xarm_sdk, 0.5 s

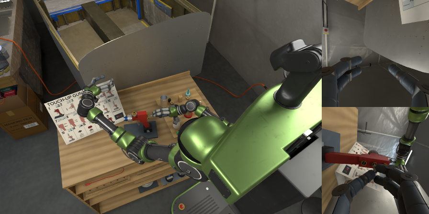R 560 113 1050, 35 93 6, -27 4 96, 0, tips 0 -8 145, 12 9 147, -12 3 145. L 792 285 1248, 42 -90 -11, 91 42 -4, 51, tips 0 34 145, 12 -33 146, -12 -34 146. Base. Camera -84 457 2066, 52 -32 -79, -53 -85 -1
right.set_servo_cartesian([559.7, 113.3, 1050.2, 86.6, 15.3, 158.4])
right.set_gripper_position(0)
right.move_thumb(0.0, -8.2, 145.1)
right.move_index(11.5, 8.9, 146.5)
right.move_middle(-11.5, 3.0, 144.5)
left.set_servo_cartesian([791.7, 284.6, 1248.4, -160.4, 83.4, 134.6])
left.set_gripper_position(341)
left.move_thumb(0.0, 34.1, 145.0)
left.move_index(11.5, -33.3, 146.3)
left.move_middle(-11.5, -33.7, 146.3)
base.move(0.0, 0.0, 0.0)

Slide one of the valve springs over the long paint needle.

right.set_servo_cartesian([562.8, 120.4, 1049.9, 86.0, 15.2, 158.2])
right.move_thumb(0.0, -3.2, 143.0)
right.move_index(11.5, 0.5, 142.9)
right.move_middle(-11.5, 2.7, 144.1)
left.set_servo_cartesian([791.8, 284.7, 1248.3, -160.3, 83.4, 134.7])
left.set_gripper_position(340)
left.move_thumb(0.0, 33.8, 145.0)
left.move_index(11.5, -33.7, 146.3)
left.move_middle(-11.5, -33.4, 146.4)
